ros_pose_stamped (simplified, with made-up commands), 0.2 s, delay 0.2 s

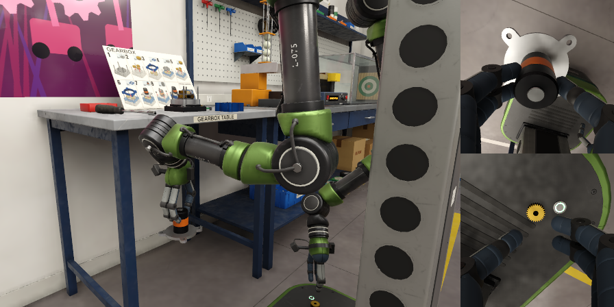R 126 -107 344, -1 -1 -100, 65 -76 0, 29, tips 0 -24 145, 12 23 147, -12 23 147. L 375 225 600, 0 0 -100, 28 -96 0, 33, tips 0 25 145, 12 -24 146, -12 -25 146. Base. Camera -226 671 918, 67 -72 -20, -73 -68 1
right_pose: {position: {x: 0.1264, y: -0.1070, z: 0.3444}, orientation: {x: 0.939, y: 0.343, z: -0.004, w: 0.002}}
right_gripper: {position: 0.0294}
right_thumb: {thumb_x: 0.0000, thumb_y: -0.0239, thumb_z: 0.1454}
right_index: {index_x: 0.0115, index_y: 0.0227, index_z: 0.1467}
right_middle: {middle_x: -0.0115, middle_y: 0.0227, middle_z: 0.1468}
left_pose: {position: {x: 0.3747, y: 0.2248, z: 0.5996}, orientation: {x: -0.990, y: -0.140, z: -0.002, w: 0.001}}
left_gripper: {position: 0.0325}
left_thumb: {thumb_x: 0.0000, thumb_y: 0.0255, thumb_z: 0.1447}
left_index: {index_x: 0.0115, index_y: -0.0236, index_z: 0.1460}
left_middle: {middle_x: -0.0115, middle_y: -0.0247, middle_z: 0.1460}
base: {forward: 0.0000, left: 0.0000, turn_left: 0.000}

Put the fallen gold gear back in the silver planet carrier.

right_pose: {position: {x: 0.1223, y: -0.1056, z: 0.3101}, orientation: {x: 0.940, y: 0.340, z: -0.003, w: 0.000}}
right_gripper: {position: 0.0296}
right_thumb: {thumb_x: 0.0000, thumb_y: -0.0240, thumb_z: 0.1454}
right_middle: {middle_x: -0.0115, middle_y: 0.0231, middle_z: 0.1468}
left_pose: {position: {x: 0.3748, y: 0.2249, z: 0.6009}, orientation: {x: -0.990, y: -0.140, z: -0.001, w: 0.001}}
left_gripper: {position: 0.0180}
left_thumb: {thumb_x: 0.0000, thumb_y: -0.0026, thumb_z: 0.1336}
left_index: {index_x: 0.0115, index_y: -0.0007, index_z: 0.1370}
left_middle: {middle_x: -0.0115, middle_y: -0.0017, middle_z: 0.1373}
base: {forward: -0.0002, left: 0.0000, turn_left: 0.000}
